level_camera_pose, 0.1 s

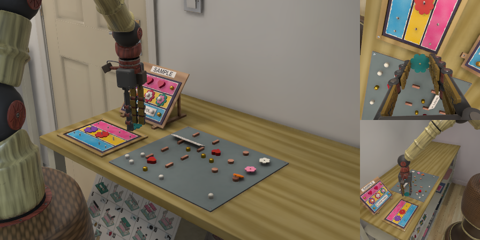R -161 640 1513, 1 100 0, 37 -1 93, 42. Base. Camera 716, -1 39 92, 100 3 0
R460660628501600500537499593042 B500500500

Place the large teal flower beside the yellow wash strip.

R449662631500600501537499593041
